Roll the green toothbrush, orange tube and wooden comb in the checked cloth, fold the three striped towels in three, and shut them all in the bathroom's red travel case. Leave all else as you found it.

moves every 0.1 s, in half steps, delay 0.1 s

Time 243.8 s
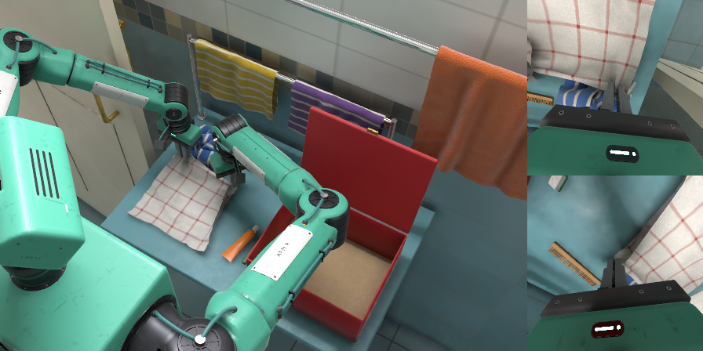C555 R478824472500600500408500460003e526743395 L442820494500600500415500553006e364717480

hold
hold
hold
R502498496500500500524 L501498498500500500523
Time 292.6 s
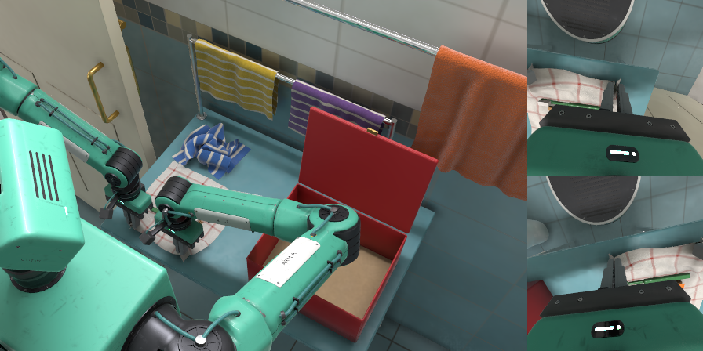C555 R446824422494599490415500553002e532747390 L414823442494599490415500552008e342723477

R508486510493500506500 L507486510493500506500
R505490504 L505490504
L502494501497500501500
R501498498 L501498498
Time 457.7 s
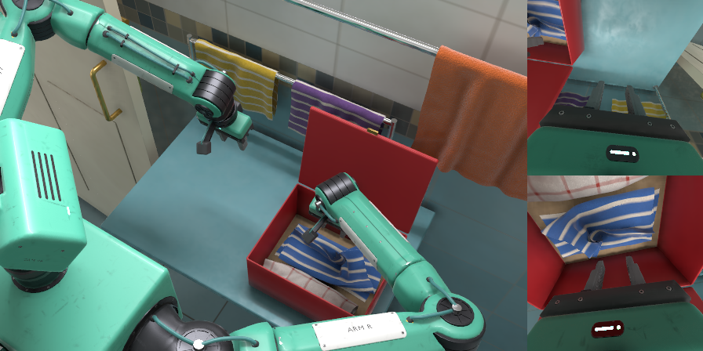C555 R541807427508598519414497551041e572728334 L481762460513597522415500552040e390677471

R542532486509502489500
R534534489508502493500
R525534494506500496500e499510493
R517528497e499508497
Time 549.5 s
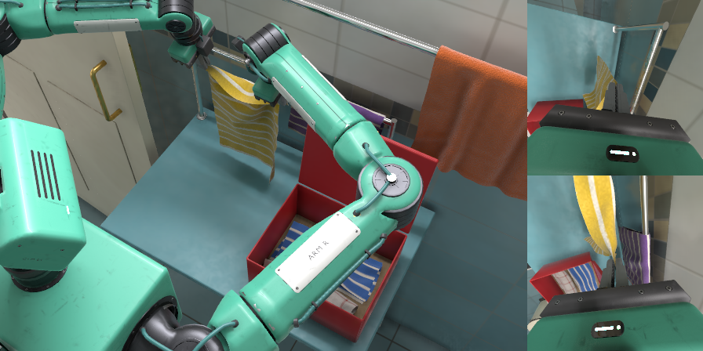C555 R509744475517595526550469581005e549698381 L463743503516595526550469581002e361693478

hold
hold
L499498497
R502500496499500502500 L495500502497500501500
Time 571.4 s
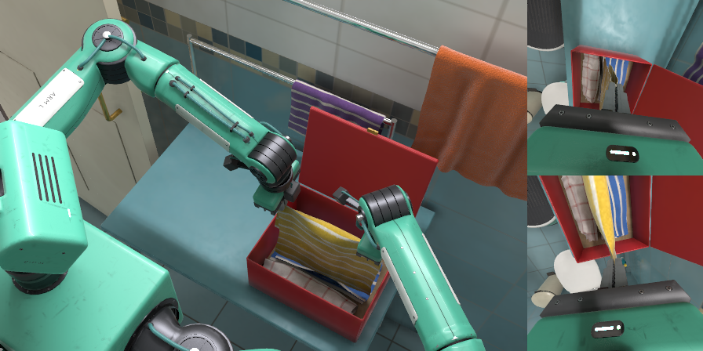C555 R556768393510598517548481585003e572714294 L508767421510598516548481585002e425694461

R513528525503500497500 L513530525504500495500
R514526526506500496500 L514526528504500495500e505512498
R514526526506500496500 L514526528506500496500
R516526527506500496500 L514526526506500496500
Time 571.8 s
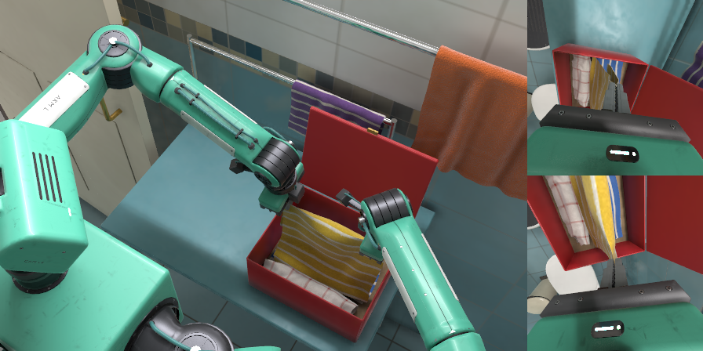C555 R559776399512597520548477585003e573716297 L511775427512597520548477585002e426698460

R514526526506500496500 L514528526506500496500
R514528528507500494500 L514528528507500494500
R514526528509500495500 L514528526507500494500
R514526526509500495500 L514528526506500496500
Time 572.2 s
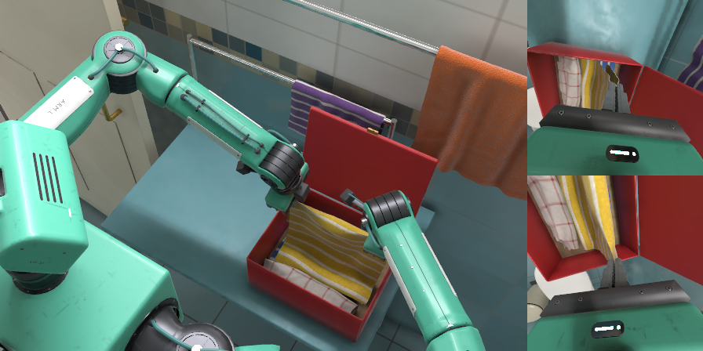C555 R563782405515596524547472584003e573718301 L515781433515596524547471583002e427701460

R514526526507500494500e503506519 L514528526506500496500
R514528526506500496500e502506525 L514526526507500494500
R514526526506500496500 L513526525506500496500
R512524523506500496500 L512526523506500496500
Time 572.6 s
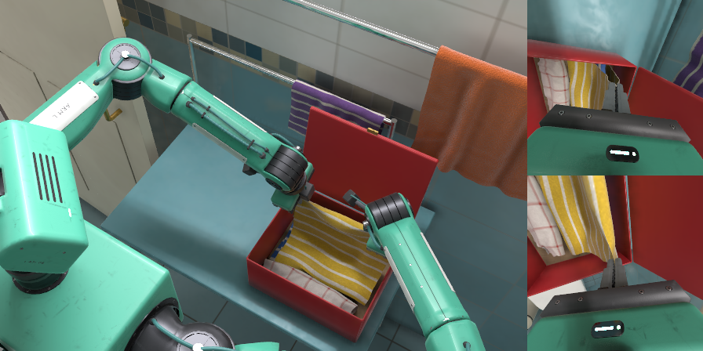C555 R567789411518594529546466582003e574720305 L518788439518594529546466582002e429705459

R510520522 L511520520
R508514517503500497500 L508514517503500497500
R504508511 L504510511
L500504504
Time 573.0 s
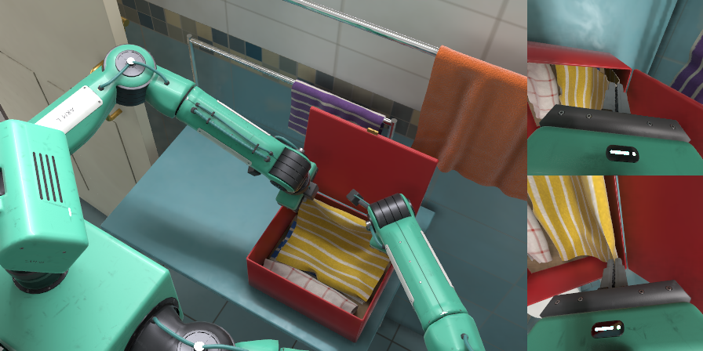C555 R570794416519593531546463581003e574722308 L521793443519593531546463581002e430709459

R498498499
hold
hold
hold
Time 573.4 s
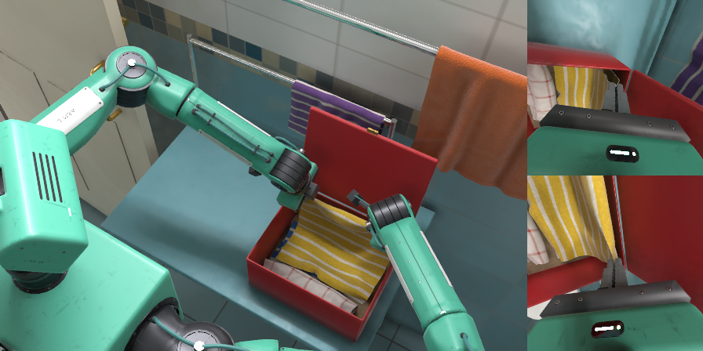C555 R570794416520593532546463581003e574723309 L522793444520593532546463581002e430709459

hold
hold
hold
hold
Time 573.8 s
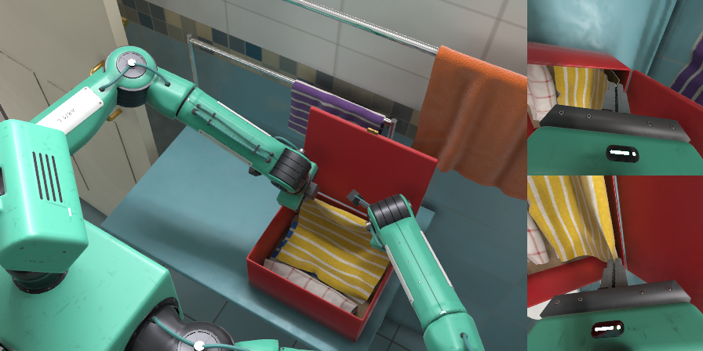C555 R570794416520593532546463581003e574723309 L522793444520593532546463581002e430709459

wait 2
R496508500500502500500 L496508500
R494518499498502499500 L494518499e503508497
R493528497497504497500 L493528497500502500500
R491532491497504497500 L492532494499502502500
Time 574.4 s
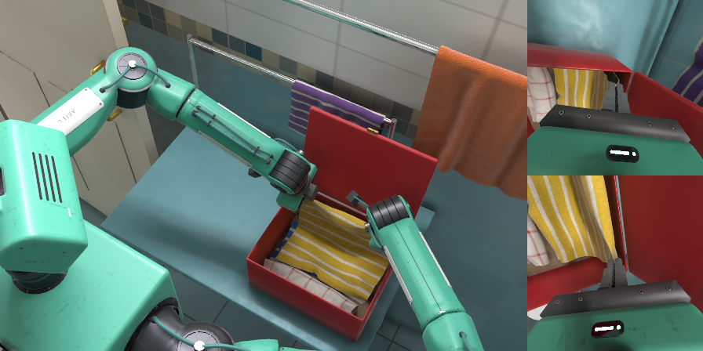C555 R570796416520593531546463581003e574723310 L521796444520593532546463581002e430710459

R488534488497504497500 L491534491
R489530486495504496500 L491530487
R485528480494502495500 L487528481498502499500
R482526477494502495500 L482526477
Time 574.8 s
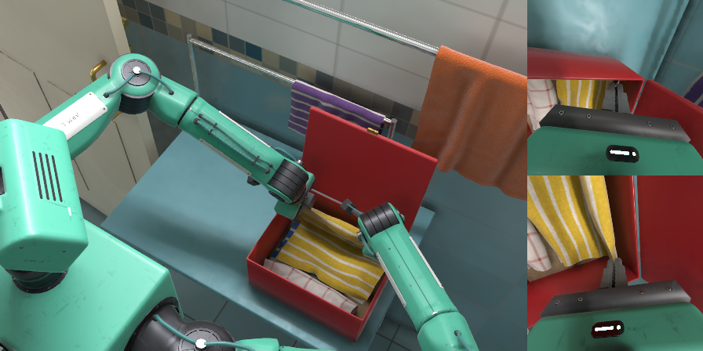C555 R568804414523593528548464580003e574726311 L520803443519593531547464581002e431714458

R481524474494504493500 L479524473497500501500
R480524471494504493500 L480524471e507512494
R481524469494502493500e499508502 L479524469
R481524469494502493500e500504500 L479524469
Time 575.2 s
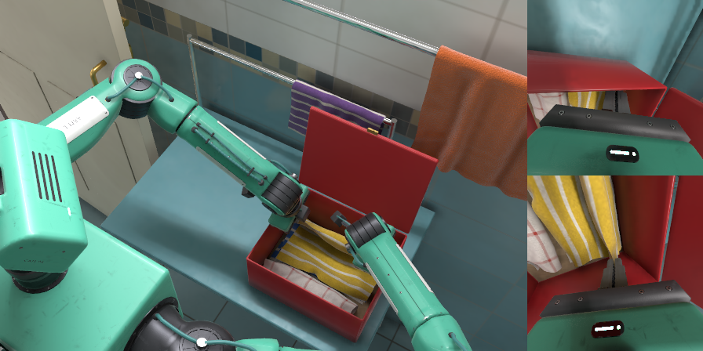C555 R565810409528593523548466581003e573728311 L517809437519594529547465581002e431717458

R479522473497504492500 L480522471
R479524473495504491500 L480524471
R482522472494502493500 L481522474
R481520474496502494500 L481522474
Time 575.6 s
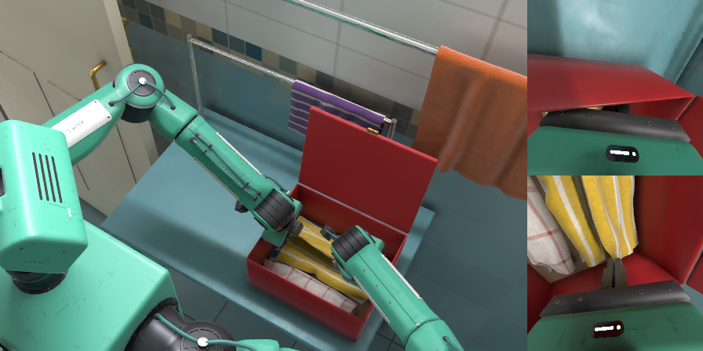C555 R561816402534592519548466581003e573730311 L513815431519594529547465581002e432720457

R483520475496504494500 L483520475
R484516477496502494500 L484516477
R488510483498502495500 L488510483
R490508489 L490506489
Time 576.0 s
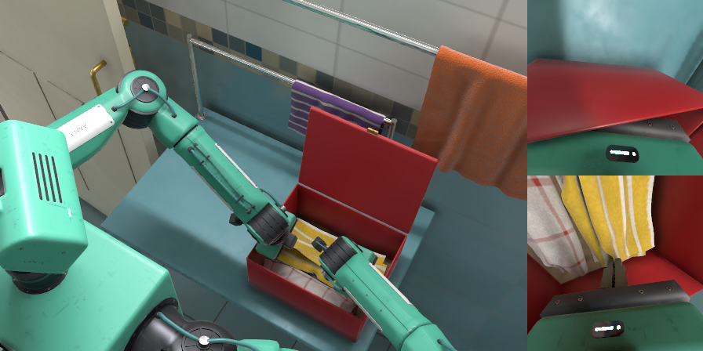C555 R558820397538591516548466581003e573733311 L510819425519594529547465581002e433723456

R494504493 L494504493
R497498497498500499500
R498496499 L498498499
hold
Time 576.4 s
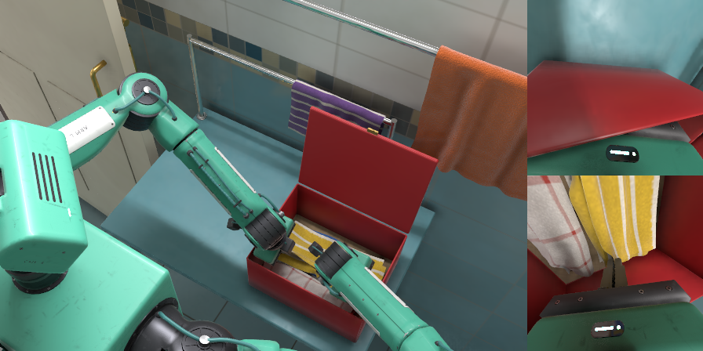C555 R557822395539591515548466581003e572733311 L509821424518594529547465581002e433724456

hold
R496498498 L496498498
R495498496 L495498496497498501500
R493500492497498501500 L494498493497498503500
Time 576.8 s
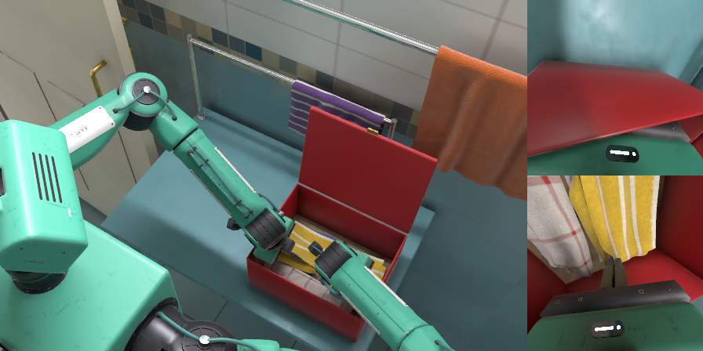C555 R557821395539591514548467581003e572733311 L508821424518594529547466581002e433724456

R491500491495498502500 L494498493497500503500
R493498492495498502500 L494498493497500503500
R494498493497498503500 L494498495495498502500
R494498493497500501500 L495498496
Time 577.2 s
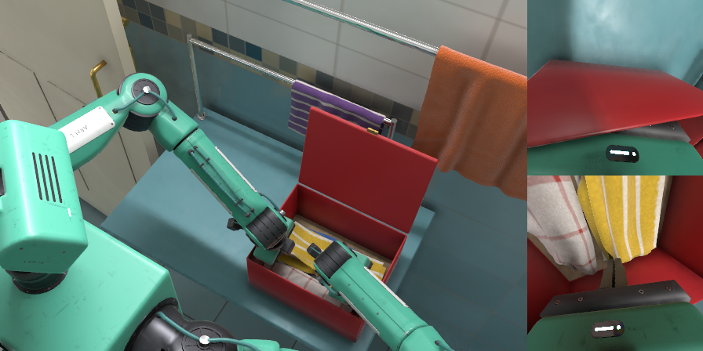C555 R556822394538592512547470583003e572733311 L508821422516595526547469583002e433725456

R495498496497500501500
L496498498
L496498498500500500500
hold
hold
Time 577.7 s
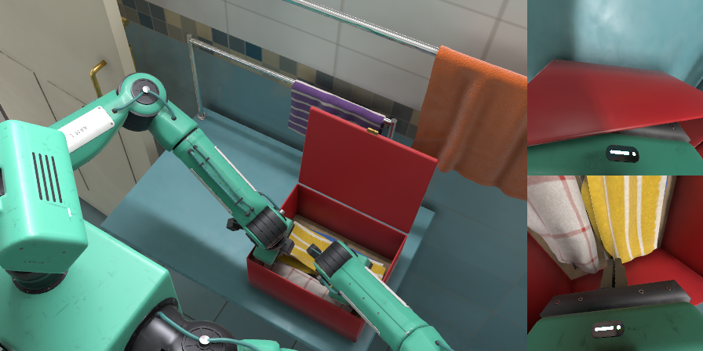C555 R555822393537592511548472583003e572733311 L507821422515596525547471583002e433725456

R496498498500500500510 L498498499500500500510
R496498498500500500509 L498498499500500500509
hold
hold
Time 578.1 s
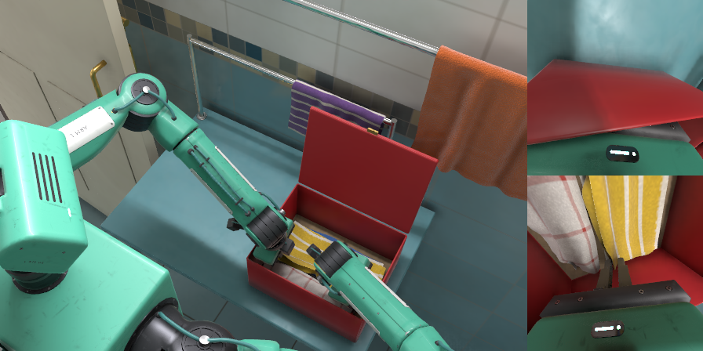C555 R555822393537592511548472583012e572733311 L507821422515596525547471583011e433725456

R498498499501500498511 L497498501500500500511
hold
R498498499500500500500
hold
hold
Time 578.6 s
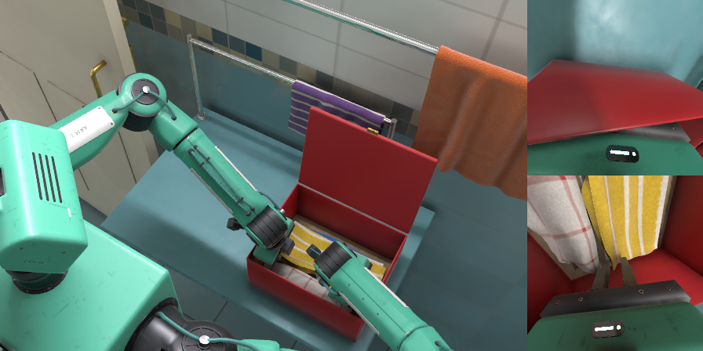C555 R555822393537592511547471583023e572733311 L507821422515596525547471583022e433725456

hold
R493486497500500500503 L496488494
R489472495498500499504 L495476491498500499504e502484501
R482450496497500501500 L493452490e500468504
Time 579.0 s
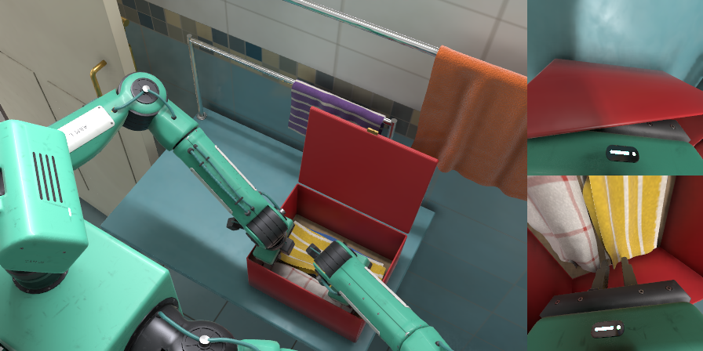C555 R555820393537592511547472583027e572733311 L507819421515596525547471583022e433724456

R477434498497500503500e504476500 L492432490497500501500
R477426503497498507500e504468500 L492424494497500503500
R477428507498498510503 L491424500497500503503
R478430510501498513500 L489426504497500503500
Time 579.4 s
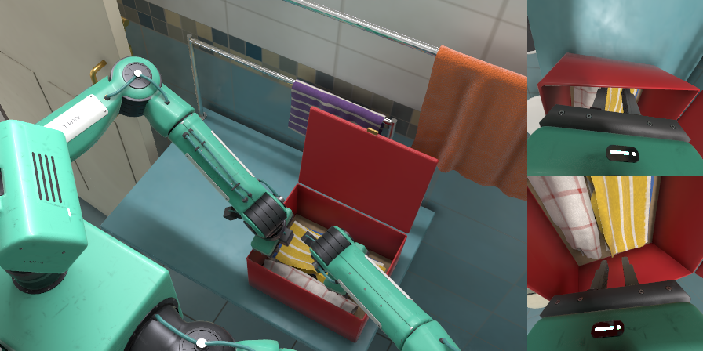C555 R550806393533594509548475584030e573728310 L506805420514596523547473584029e431715458

R481432509501496513500 L489426506497500503500
R483440508501496513500 L489426506
R483446508501498512500 L485428509
R486452507504498511500 L482430516e475454513
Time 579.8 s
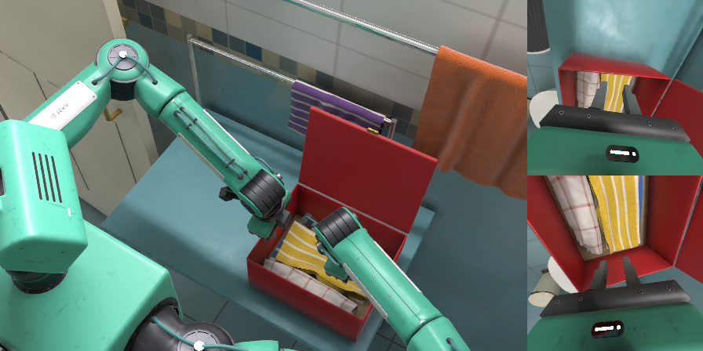C555 R547793395523597510548479585030e574723307 L504789421513597521548475584029e427707461

R490456508504498511503 L481430522501500498503
R490460507504498511500 L479432528503500497500
R492460507507498510500 L475434535505500498500
R493466506506498507500 L476436539505500498500
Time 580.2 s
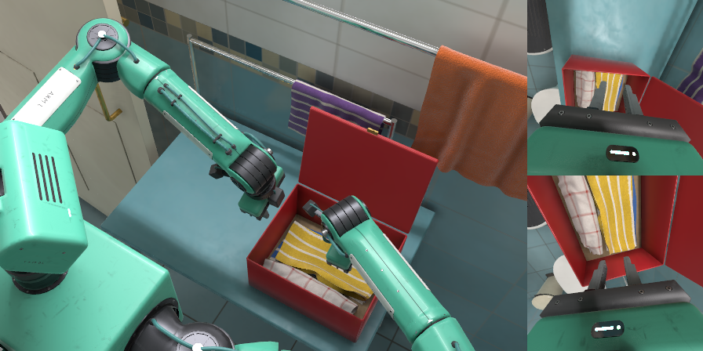C555 R545784397515598514549480585033e574720305 L500775426514596523548473584032e420697464

R493470506506498505500 L477438540503500497500
R494474504505498504500 L481442542505500498500e462464511
R494480504 L486446542505500498500e465468509
R497484503 L491448544506500496500e468474508
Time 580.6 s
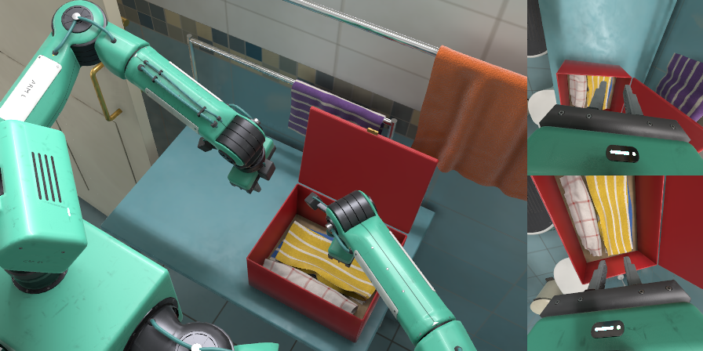C555 R544778398511598518548479585033e574718302 L496761435516595526547469583032e411689468

R497488503 L495450550506498496503e468478508
R497488503 L499448556507498494500e472478505
R496488500 L501450560509500495500
R496488500 L505454566509500495500
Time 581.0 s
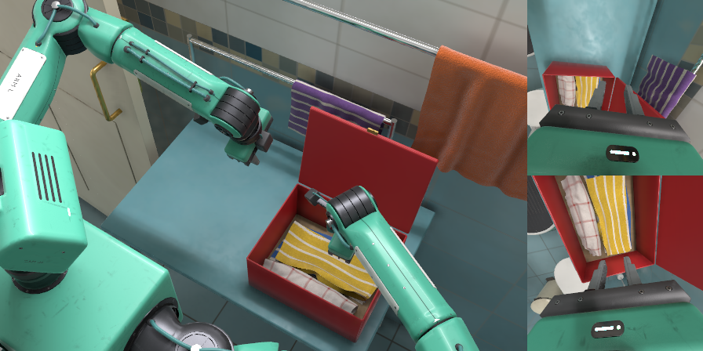C555 R544776399511598518548479585033e574717303 L496751447519593531546464581035e404683469

R497490501 L511458568507500494500
R497492501 L515464568507500494500
L518472567508500497500e496496500
R496496500 L521482564506500496500e505500498
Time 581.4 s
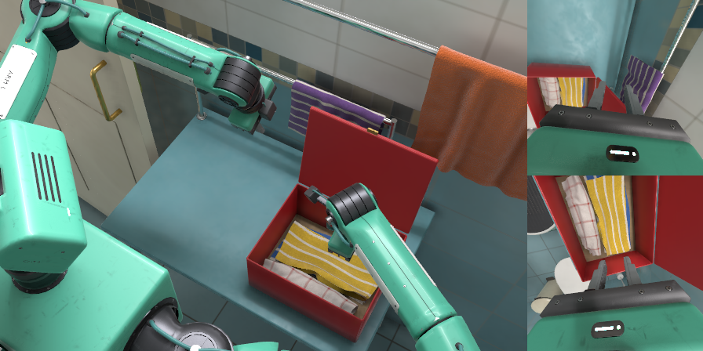C555 R544774399511598518548479585033e574717303 L499742462522591535545458579035e399681470

L526488560506500496500e509508500
L528494563505502498500e516512498
R498498499 L530496564505502498500
L532498565
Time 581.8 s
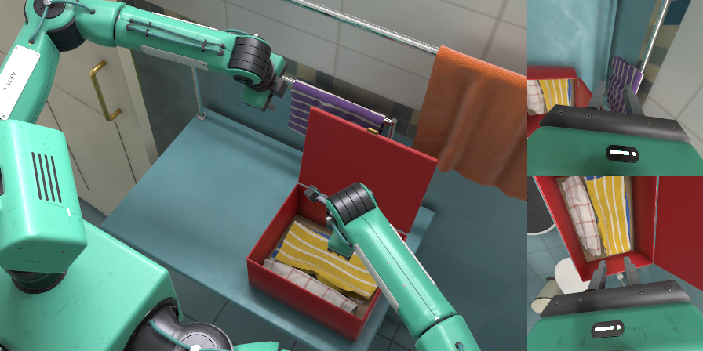C555 R544774399511598518548479585033e574717304 L505740476524589539545455577035e400682470

L531500562
L529506553503500499500
L523514541
L516518527
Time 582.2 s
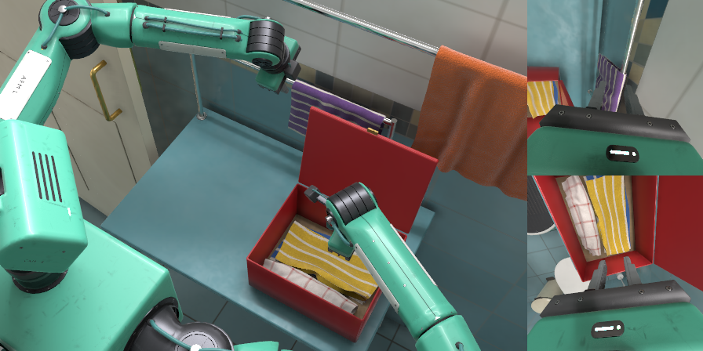C555 R544774399511598518548479585033e574717304 L512741489524588540545453576035e406686469

L508516517501500498500
L500510509
hold
hold
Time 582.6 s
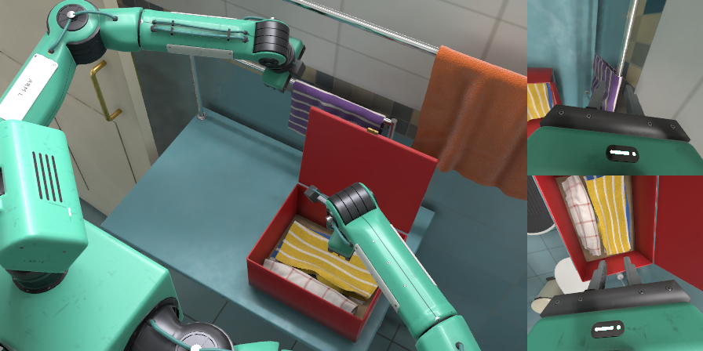C555 R544774399511598518548479585033e574717304 L515745492525588540544453576035e408689469

hold
L501502503e509498495
L505508509498500499500e513504495
L506512511e514516498
Re501496503 L507518514497500501500
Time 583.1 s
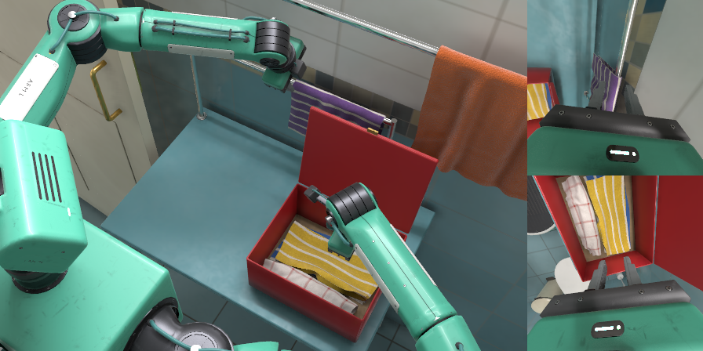C555 R544774399511598518548479585033e574717304 L515746493525588540544453577035e409689469

L509520515
L508520512
L504522511
L503522512500500500497
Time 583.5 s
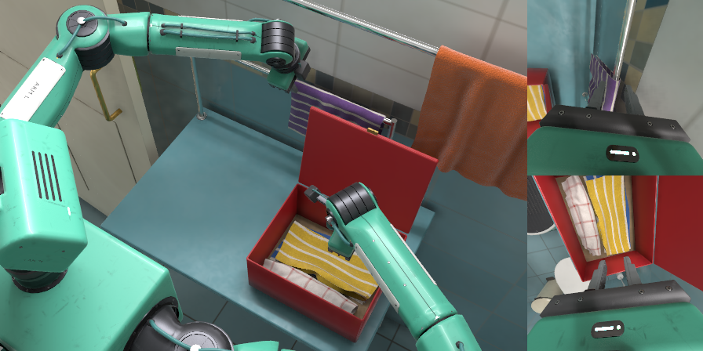C555 R544774399511598518548479585033e574716304 L518750497524589539544455577035e412693468

L502520510
L501518507
L500514504
L499508502
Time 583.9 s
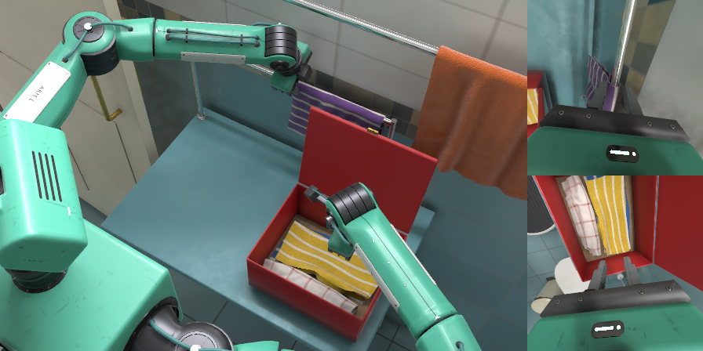C555 R544774399511598518548479585033e574716304 L519755499524589538545455577032e414696468

L497502501
L498500499
hold
hold
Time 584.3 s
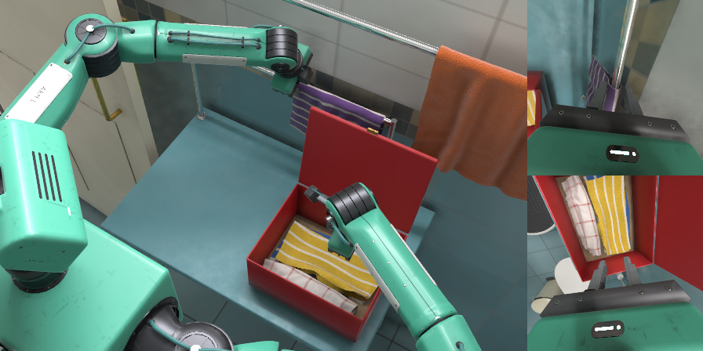C555 R544774399511598518548479585033e574716304 L519757499524589539545455577032e414697468

L496498500
L496498500501500498497
hold
L496498498500500500500
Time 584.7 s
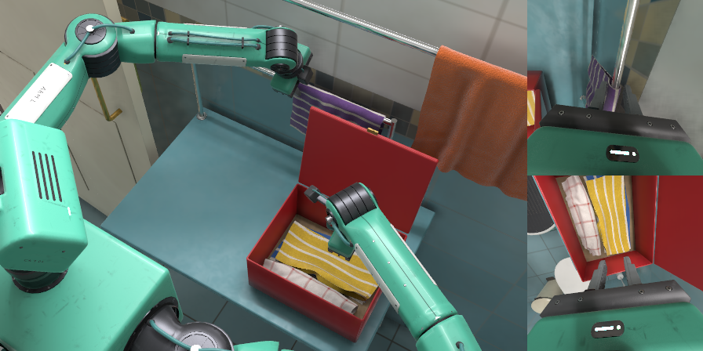C555 R544774399511598518548479585033e574716304 L519757500524589539544454577029e414697468

L496498498500500500497
hold
hold
L496498498500500500497
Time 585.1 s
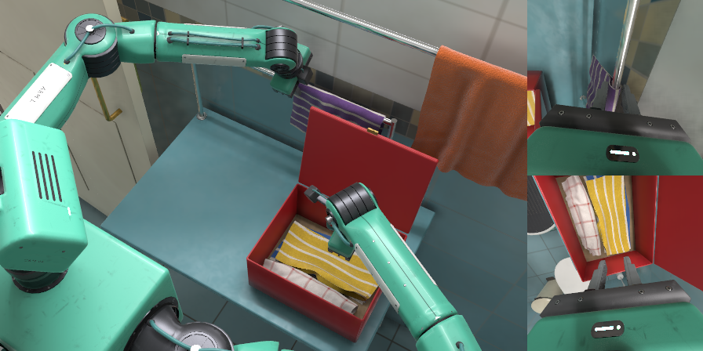C555 R544774399511598518548479585033e574716304 L519757499524589539544454577026e414697468

hold
L498496499500500500497
hold
L496498498500500500497
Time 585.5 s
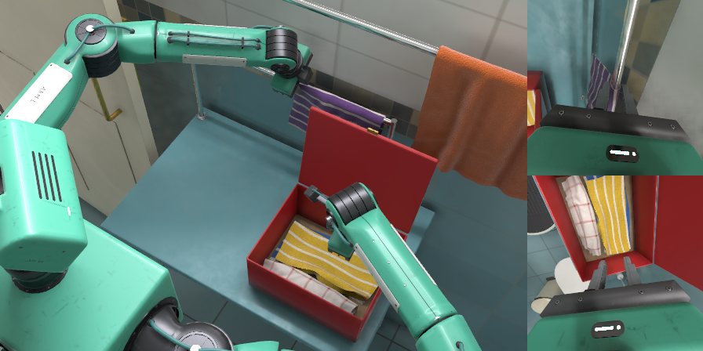C555 R544774399511598518548479585033e574716304 L519757499524589539544454577021e414697468

L496498500
L497496501500500500497
hold
L497496501501500498500
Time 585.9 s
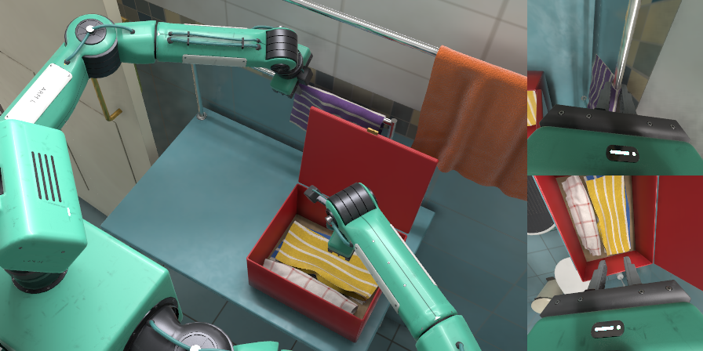C555 R544774399511598518548479585033e574716304 L519757499524589538545455577017e414698468

hold
L496496500
hold
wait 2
R491482505 L483496508
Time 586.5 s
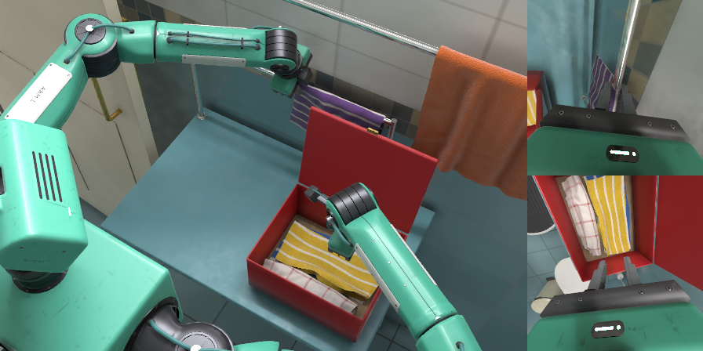C555 R544774399511598518548479585033e574716304 L519757499524589538545455577017e414697468

R486466511503500499500 L468496516
R479452517503500497500 L454498525
R474442523503500497500 L444498532
R473442530503500497500 L441498533
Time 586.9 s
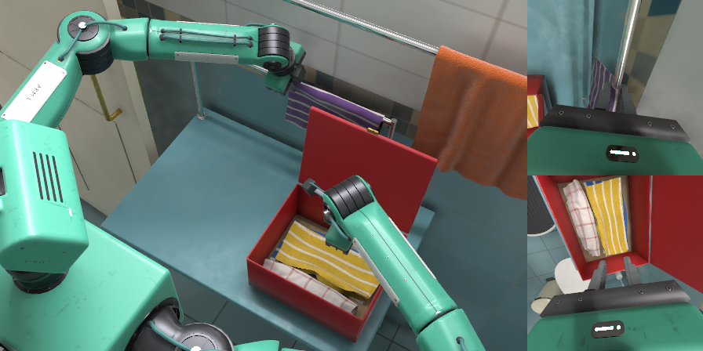C555 R542768401512597519548477585033e574715306 L514757502525589539545454577017e408697471

R474444532505500498500 L444498532
R473448532505502498500e500478544 L450498528e464496512
R472450533506500496500e498474548 L454498525
R468454536504500495500 L456498524
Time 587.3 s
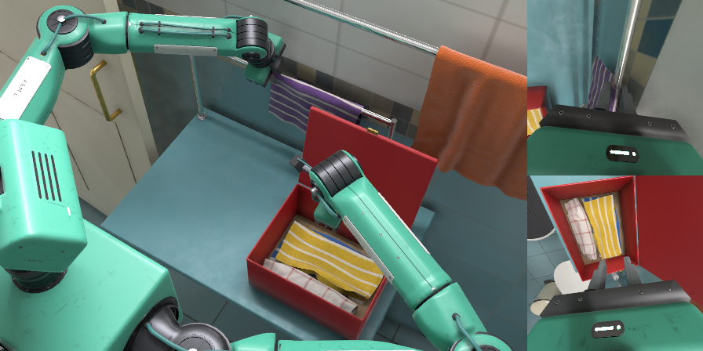C555 R536756408514596522548474584033e575711315 L503757508525589538545454577017e398697475

R467454540503500497503 L456498524
R465454543505500498500 L460496521
R464456545506500496500 L462498520e475496506
R463456549506500496500 L463498518
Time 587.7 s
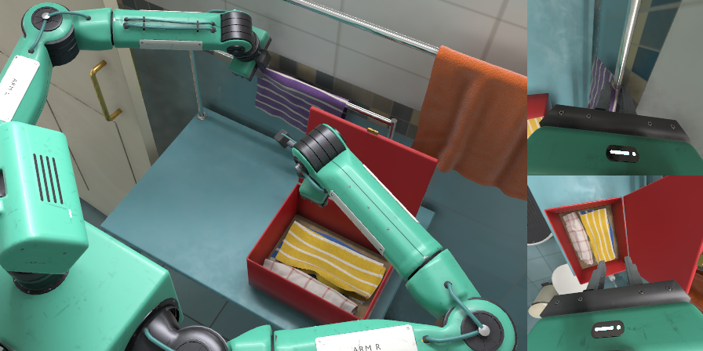C555 R530747417516595526547470583036e574706327 L495757513525589538545454577017e390697477

R462460551506500496500 L465498519
R464466552506500496500 L465500519
R465468554 L468498516
R467474553503500497500 L469498515
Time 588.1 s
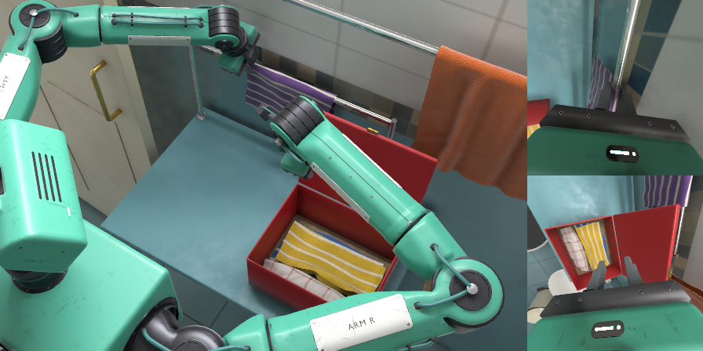C555 R522738428518594530547465581036e570701340 L489757517525589539545454577017e384697478

R472480553506500496500 L471498515
R473488554506500496500 L472498514
R477494556505500498500 L475498513
R480498559505500498500 L475498513
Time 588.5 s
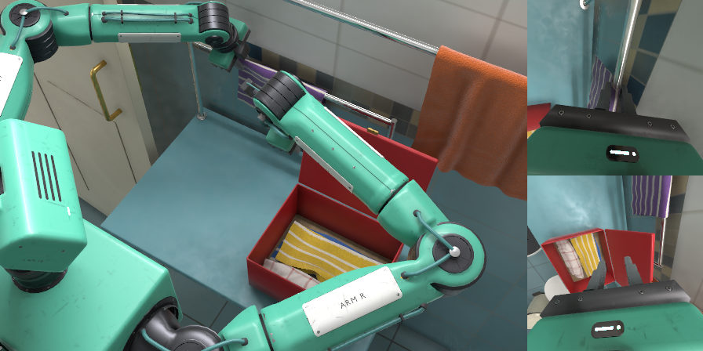C555 R516734440520592533546461580036e566698353 L483757520525589539544454577017e379697479

R482498564505500498500 L474498514
R482498569503500497500 L475498513e488500501
R484498570503500497500 L475498513e487498501
R488498569505500498500 L477498512e487502501
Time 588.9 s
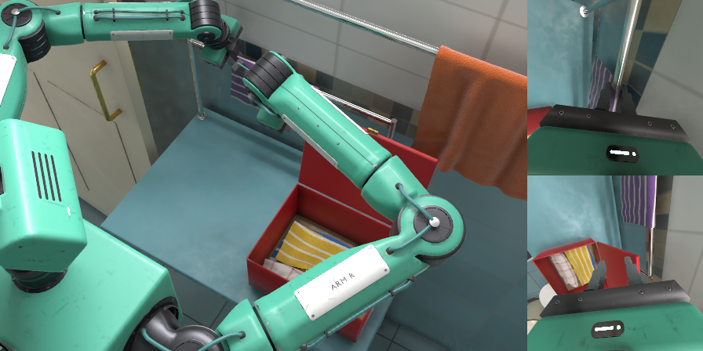C555 R513734454522591535545459579036e560698365 L479757523525589539545454577017e375697479

R495498570505500498500 L478498510e493502501
R498498567505500498500 L483498508
R504498563 L487498505
R509500557 L490498502
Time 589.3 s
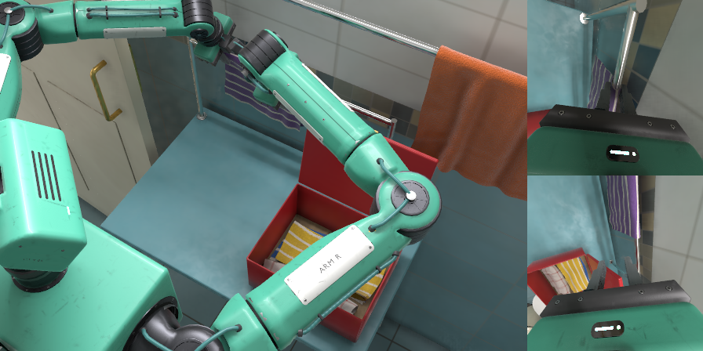C555 R511734470523590537545456578036e553698375 L475757525525589538544454577017e372697479

R514504552503500499500 L493498501
R517516549
R518528548
R519536541
